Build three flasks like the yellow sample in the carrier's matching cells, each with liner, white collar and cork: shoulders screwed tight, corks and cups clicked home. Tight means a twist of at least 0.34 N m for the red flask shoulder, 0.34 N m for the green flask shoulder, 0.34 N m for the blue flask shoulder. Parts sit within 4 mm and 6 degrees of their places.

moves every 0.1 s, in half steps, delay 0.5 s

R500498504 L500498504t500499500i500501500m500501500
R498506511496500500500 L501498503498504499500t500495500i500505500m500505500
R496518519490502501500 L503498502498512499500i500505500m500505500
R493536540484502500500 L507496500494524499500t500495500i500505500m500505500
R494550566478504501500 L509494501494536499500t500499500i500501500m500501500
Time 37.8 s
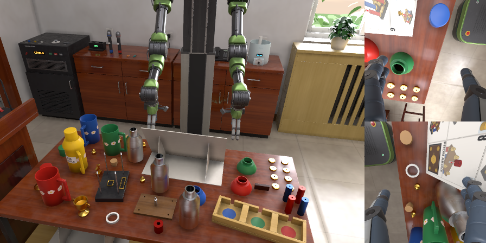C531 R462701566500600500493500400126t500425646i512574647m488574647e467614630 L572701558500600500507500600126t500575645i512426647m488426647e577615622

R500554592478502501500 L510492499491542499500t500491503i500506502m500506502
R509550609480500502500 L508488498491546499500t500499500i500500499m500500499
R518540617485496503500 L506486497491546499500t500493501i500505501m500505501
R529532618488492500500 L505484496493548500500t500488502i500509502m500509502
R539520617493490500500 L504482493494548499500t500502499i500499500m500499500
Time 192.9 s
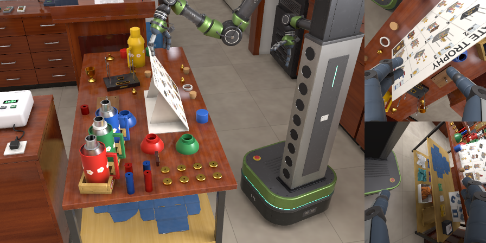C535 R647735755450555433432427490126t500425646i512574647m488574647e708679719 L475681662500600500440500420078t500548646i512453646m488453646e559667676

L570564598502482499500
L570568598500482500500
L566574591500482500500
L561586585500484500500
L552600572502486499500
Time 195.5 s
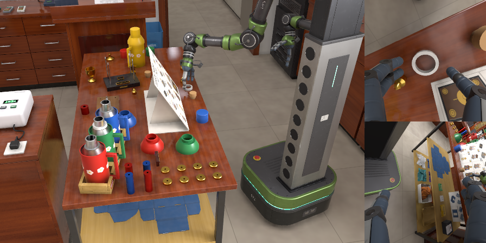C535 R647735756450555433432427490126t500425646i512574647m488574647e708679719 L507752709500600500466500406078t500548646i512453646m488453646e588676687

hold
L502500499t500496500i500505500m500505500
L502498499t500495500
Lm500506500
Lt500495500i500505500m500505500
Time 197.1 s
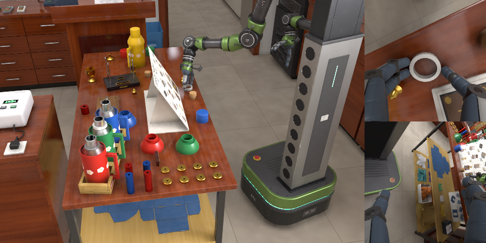C535 R647735756450555433432427490126t500425646i512574647m488574647e708679719 L507757709500600500466500406054t500537645i512465646m488466646e586676688

Lt500467487i500525492m500526492
Lt500467488i500527492m500528492
hold
L502498499t500469489
L502484499m500528491
L502460499
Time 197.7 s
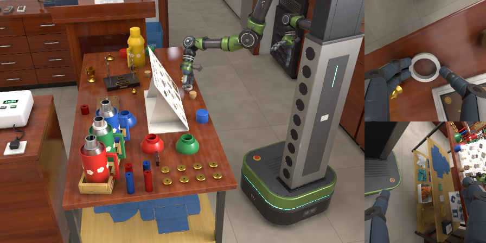C535 R647735756450555433432427490126t500425646i512574647m488574647e708679719 L507757709500600500466501406048t500533644i512468646m488468646e586676688

L500426500
L499394498500502500500
L492372499500504500500
L483362499500506500500
L472362501499510498500
L457366500499514498500
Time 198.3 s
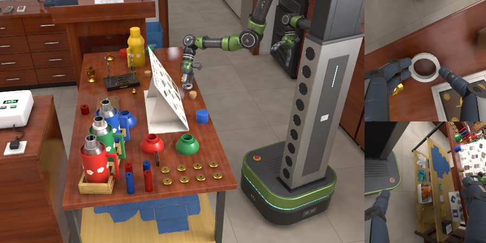C535 R647735756450555433432427490126t500425646i512574647m488574647e708679719 L507754709500600500466500406047t500532644i512468646m488468646e587676687

L440370502500520500500
L429378501500524500500
L418384500500528500500
L411388501500530500500
L405392501500532500500
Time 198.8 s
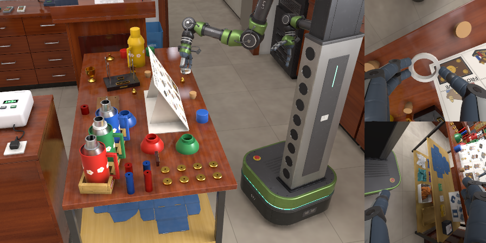C535 R647735756450555433432427490126t500425646i512574647m488574647e708679719 L504728709500600500463500407047t500532644i512468646m488468646e588677686

L403394502498534501500
L403396502498534501500
L403398502500534503500
L415418500501528502500
L435456501501522502500
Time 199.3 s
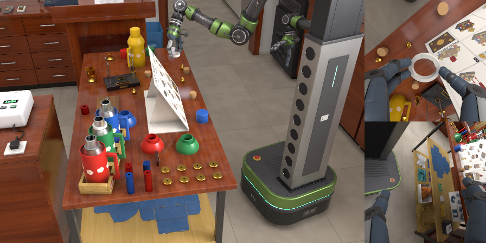C535 R647735756450555433432427490126t500425646i512574647m488574647e708679719 L488704710501600500447501415047t500532644i512468646m488468646e575673691

L459486499500514500500
hold
hold
hold
hold
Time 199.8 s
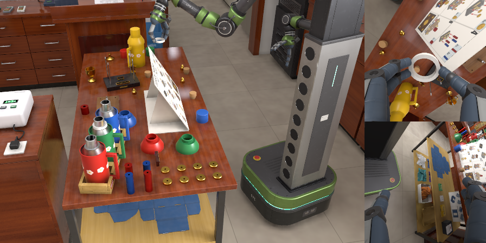C535 R647735756450555433432427490126t500425646i512574647m488574647e708679719 L468685711501600500429500430047t500532644i512468646m488468646e557663695

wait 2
B497502500
B491507500
L503498497 B484513500
B477518500
B471523500
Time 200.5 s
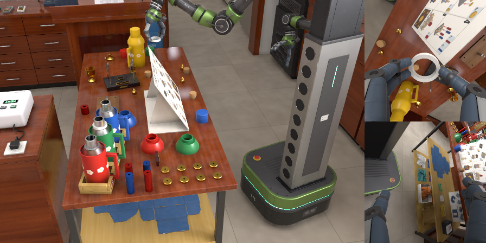C535 R647735756450555433432427490126t500425646i512574647m488574647e708679719 L465685711501600500426500433047t500532644i512468646m488468646e553660696

B465527500
B460531500
B455535500
B451539500
B447541500
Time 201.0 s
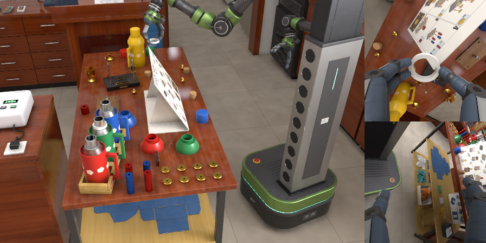C535 R645735747450555433432427490126t500425646i512574647m488574647e707679712 L463685702500600500426500433047t500532644i512468646m488468646e552661689

B444543500
B442545500
B441546500
B440547500
B440546500
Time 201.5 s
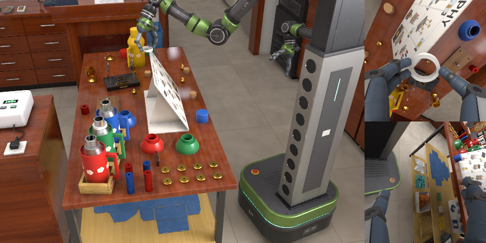C535 R638735720450555433432427490126t500425646i512574647m488574647e700679686 L455685675501600500426500433047t500532644i512468646m488468646e545661663

L503498500 B441546500
B444544500
B447542500
B450539500
Lt500470490i500528491m500529490 B453536500
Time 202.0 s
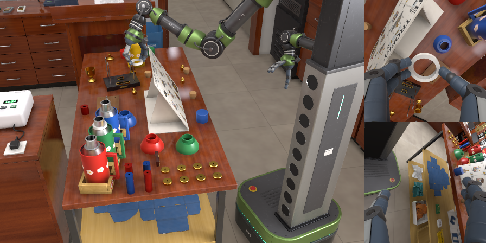C535 R628735683450555433432427490126t500425646i512574647m488574647e691679650 L446685638501600500426500433047t500532644i512468646m488468646e535661627

B458532500
B464528500
B470524500
B476519500
B482514500
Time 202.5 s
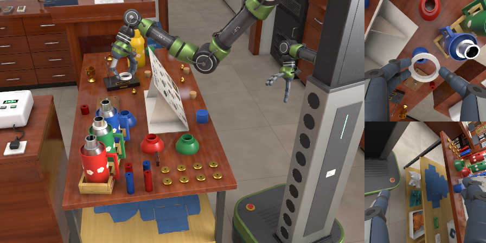C535 R619735649450555433432427490126t500425646i512574647m488574647e681679615 L437685604501600500426500433047t500532644i512468646m488468646e526661592

B489508500
hold
hold
hold
hold
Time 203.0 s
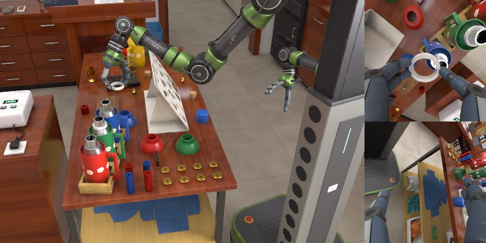C535 R614735629450555433432427490126t500425646i512574647m488574647e676679594 L431685584501600500426501433047t500532644i512468646m488468646e521661571

hold
hold
hold
hold
hold
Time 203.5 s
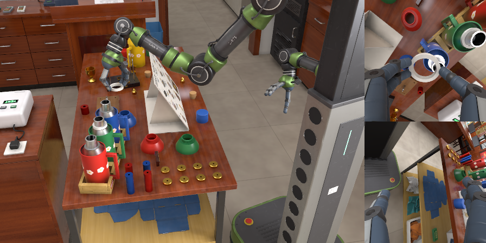C535 R614735627450555433432427490126t500425646i512574647m488574647e675679590 L431685583501600500426500433047t500532644i512468646m488468646e520661567

hold
hold
hold
L499500498
L482510497500508500500
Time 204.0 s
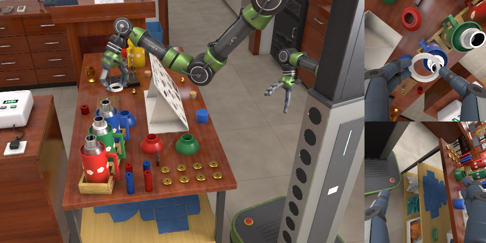C535 R614735627450555433432427490126t500425646i512574647m488574647e675679590 L431685582501600500426500433047t500533644i512468646m488468646e520661567

L459526496500516500500
L437544494503524500500
L427558492503526500500
L440558492504520502500
L464552495504512502500
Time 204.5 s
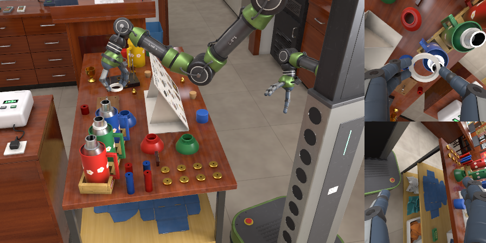C535 R614735627450555433432427490126t500425646i512574647m488574647e675679590 L431685582501600500426500433047t500532644i512468646m488468646e520661567

L486532496
hold
hold
L503500500
hold
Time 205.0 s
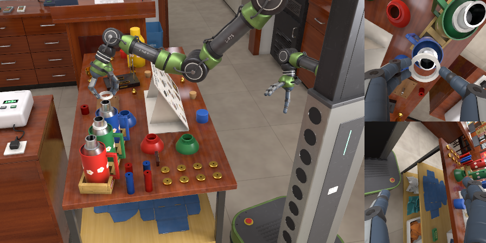C535 R613735627450555433432427490126t500425646i512574647m488574647e675679590 L418695581502600501417502445047t500533644i512468646m488468646e514656566

hold
L503504500
L506508500
L506512500
L506512500
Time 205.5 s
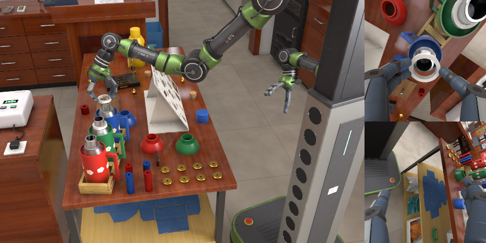C535 R614735627450555433432427490126t500425646i512574647m488574647e675679590 L417698581501600502416502446047t500533644i512468646m488468646e514656566

L504512499
L504510499
L502506499
L502502499
hold
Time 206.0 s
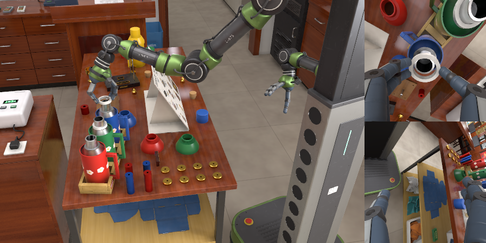C535 R614735627450555433432427490126t500425646i512574647m488574647e675679590 L417700581501600502416502446047t500533644i512468646m488468646e514657566

hold
hold
hold
L504496499
hold
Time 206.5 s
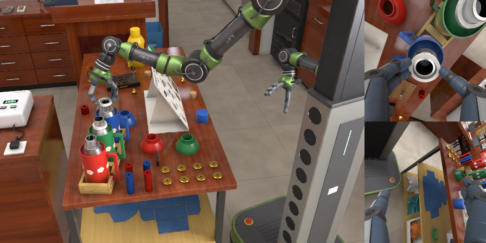C535 R614735627450555433432427490126t500425646i512574647m488574647e675679590 L418702581501600502416502446047t500533644i512468646m488468646e514657566

hold
hold
L503518497
L503538497
L503548497
L503538500
L503520500
L503508500
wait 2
L503498497t500477494i500521494m500522493
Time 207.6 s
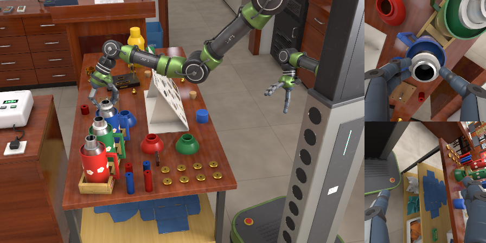C535 R614735627450555433432427490126t500425646i512574647m488574647e675679590 L418707581501600502416502446047t500533644i512468646m488468646e515657565

L502496499t500492499i500507499m500508499
Lt500501500i500499500m500499500
L502490499t500502500i500498500m500498500
L504470499t500502500i500497500m500497500
L504446499t500503500i500496500m500496500
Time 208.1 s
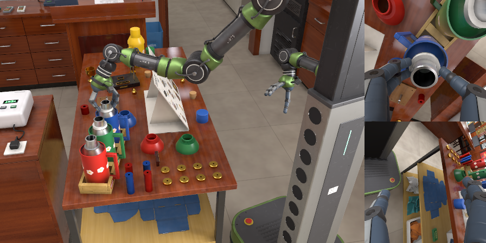C535 R614735627450555433432427490126t500425646i512574647m488574647e675679590 L418709581501600502416502446048t500533645i512469646m488468646e515657565

L503414500t500512500i500487500m500487500
L502396496
L494404478490496504500
L488426455478490508500t500504500i500496500
L485448437468484515500
L482454431465482517500
L484456429463482519500
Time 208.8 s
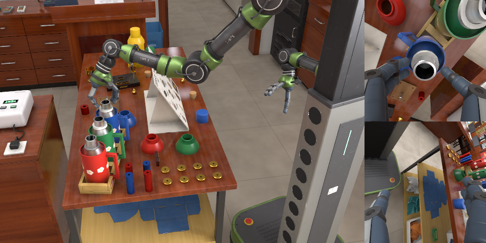C535 R613735627450555433432427490126t500425646i512574647m488574647e675679590 L418703581501600502416502446060t500539645i512462646m488462646e515657565

L486452430463482519500
L488448431462482520500
L490444434462482520500
L492440436462482520500
L494436439462484520500
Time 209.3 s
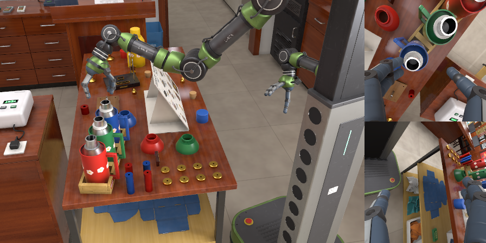C535 R614735627450555433432427490126t500425646i512574647m488574647e675679590 L415688573494599488420488441078t500548645i512453646m488453646e513655566

L497432442462484520500
L500428445460484521500
L504426449460484521500
L506422452460484521500
L507420457462484520500
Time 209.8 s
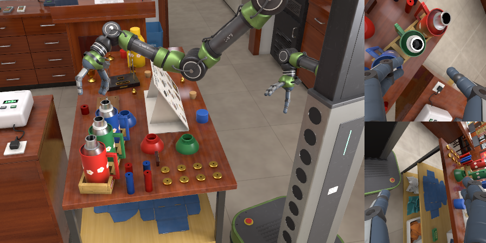C535 R614735627450555433432427490126t500425646i512574647m488574647e675679590 L412678558485591462431462438078t500548645i512453646m488453646e512655567

L508422461463486522500
L509432471469488519500
L510448478475492514500
L508466488
L505482493493498504500
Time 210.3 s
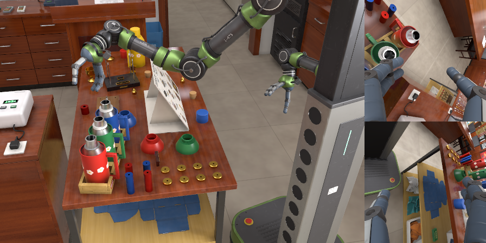C535 R614735627450555433432427490126t500425646i512574647m488574647e675679590 L411663547478575437446437444078t500548645i512453646m488453646e512655567

hold
hold
hold
R496484517505502503500 L501508507507502505500
R492466536512504508500 L496518517515506508500
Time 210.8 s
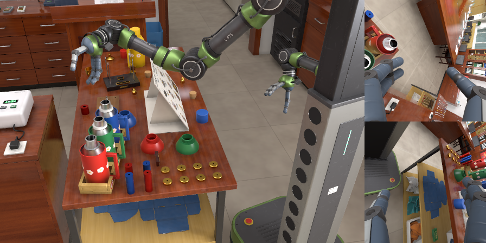C535 R614735627450555433432427490126t500425646i512574647m488574647e675679590 L412650541476558422458421455078t500548645i512453646m488453646e512655567

R484440561522508513500 L492532531526510515500
R482422577529510518500 L489542542534512518500
R483408587533510519500 L487546552538514520500
R487400588534510521500 L486546554541514520500
R493396586536512519500 L487544559541514520500
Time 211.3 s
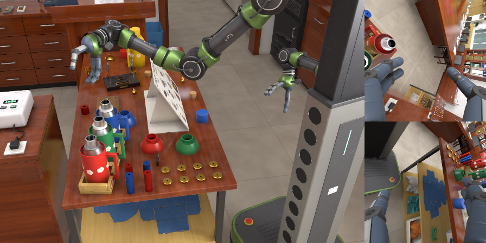C535 R613734628450555434433427490126t500425646i512574647m488574647e675679590 L411650541475558422459421455078t500548645i512453646m488453646e512655567

R496392581536512519500 L490542559544512520500
R502388575536512519500 L493538562544510520500
R506384571537512518500 L494536563545510519500
R512382566537512518500 L497534566544508517500
R517380562539512517500 L498530568544508517500
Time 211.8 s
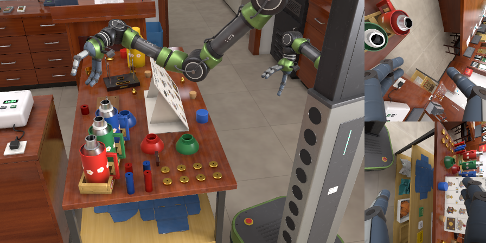C535 R609718644439561449441422478126t500425646i512574647m488574647e674679592 L408659551461570441464429440078t500548645i512453646m488453646e515657568

R522378555539512517500 L499526569546508516500
R524378548537512515500 L501522568546508516500
R523396536533510514500 L502518570547506515500
R521418524525508510500 L505516570547504515500
R513452512515506505500 L506512571547504512500
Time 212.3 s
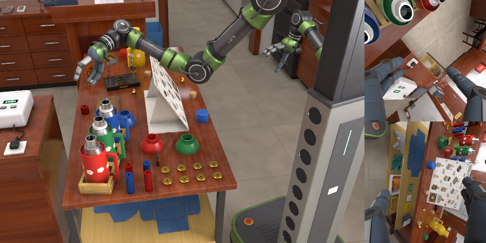C535 R610695660428563471448423463126t500425646i512574647m488574647e672679596 L406668564447578467467446423078t500548645i512453646m488453646e518659568

R508476506 L511510570547504512500
L514508570548502509500
R504498499501500502500 L514506570548502509500
L515502569548500509500
L517500568549500508500
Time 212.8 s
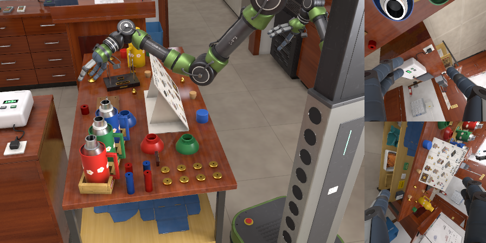C535 R613673669421561491451429449126t500425646i512574647m488574647e671678599 L405672580438578495469469410078t500548645i512453646m488453646e522661568

L521496567548500506500
L522494565549500505500
L522490565548498503500
L524490564549498502500
L526488560548498500500
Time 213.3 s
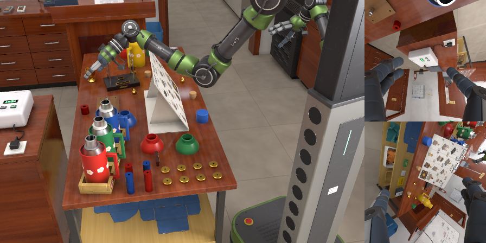C535 R614672670420560493451430448126t500425646i512574647m488574647e671678599 L407674595433571521469498405078t500548645i512453646m488453646e525664568

L527486559550498499500
R502498499 L529484557548498498500
L530482556549496495500
L532480555549496495500
L532480552547496493500
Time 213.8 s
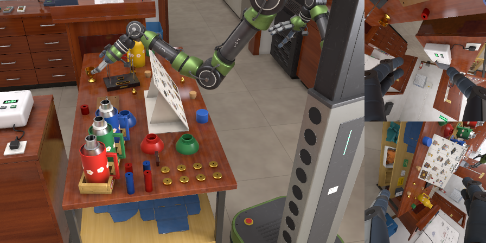C535 R614672670420560493451430448126t500425646i512574647m488574647e671678599 L411673609431558542470530409078t500548645i512453646m488453646e529666568

L534478548549496492500
L535478546547496491500
L535476544548496488500
L537476542546496486500
L538478541546496486500
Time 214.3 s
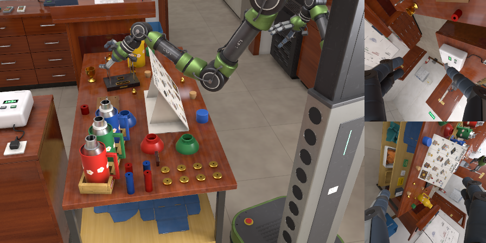C535 R614671670420560493451430448126t500425646i512574647m488574647e671678599 L417670621431543558473559424078t500548645i512453646m488453646e532668568

L538478538545496485500
L540478537544496483500
L539474535545496482500
L540476531544496480500
L540476531544496478500
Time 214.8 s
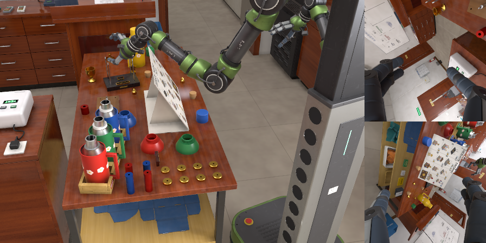C535 R614671670420560493451430448126t500425646i512574647m488574647e671678599 L423665631431527567481583447078t500548645i512453646m488453646e536669567

L541476528543496476500
L542478527541496475500
L544480526541496475500
L544480526540498473500
L545480524540498473500
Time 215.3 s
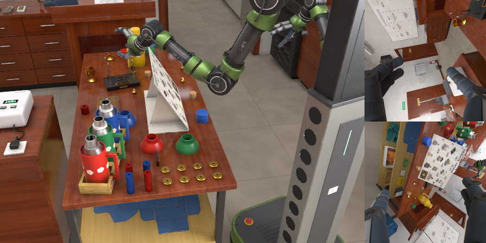C535 R614671670420560493451430448126t500425646i512574647m488574647e671678599 L431661639431514571494597475078t500548645i512453646m488453646e540671566

L545480522539500471500
L547482520538500470500
L547480520536500468500
L547482520535500467500
L548482519534502465500
